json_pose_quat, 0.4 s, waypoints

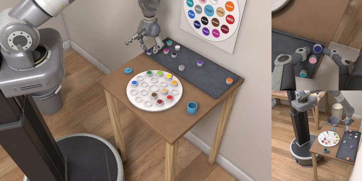R 561 300 837, -1 2 -100, -70 71 2, 36, tips 0 -31 176, 30 125 157, 0 29 178, -30 125 157. Base. Camera 312 -786 1687, 10 69 -72, 98 -21 -7
{"arm": {"position": [0.561, 0.300, 0.837], "rotation": [0.003, 0.378, -0.926, -0.010], "gripper": 0.036, "thumb": [0.000, -0.031, 0.176], "index": [0.030, 0.125, 0.157], "middle": [0.000, 0.029, 0.178], "ring": [-0.030, 0.125, 0.157]}, "base": [0.000, 0.000, 0.000]}

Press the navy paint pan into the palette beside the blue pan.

{"arm": {"position": [0.578, 0.283, 0.836], "thumb": [0.000, -0.031, 0.175], "ring": [-0.030, 0.124, 0.157]}}
